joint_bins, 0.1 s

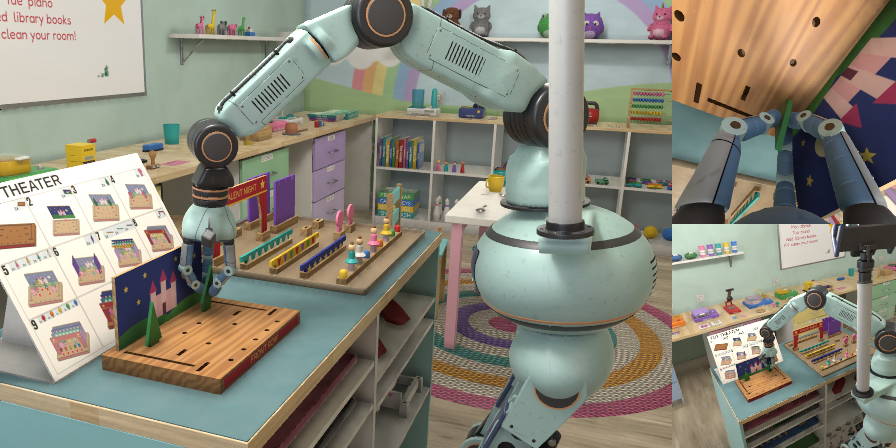R joints -38 54 74 -8 45 43, 492 380 67, 7 0 -100, 100 1 7, 3, tips 0 -12 147, 6 6 145, -7 6 145. Torso joints 309. Base. Camera -120 1361 476, 35 -90 -25, -93 -36 2

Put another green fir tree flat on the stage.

127 127 131 122 123 133 0 128 128 128 128 128 128 128 128 128 128 128 128 128
